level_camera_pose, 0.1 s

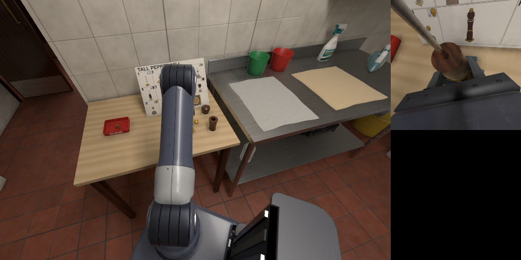R -140 697 726, -45 70 55, 77 0 63, 56. Camera 745, 0 75 66, 100 0 0
R465674432455570555577500563056

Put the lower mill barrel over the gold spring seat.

R465674431455570555577500563074
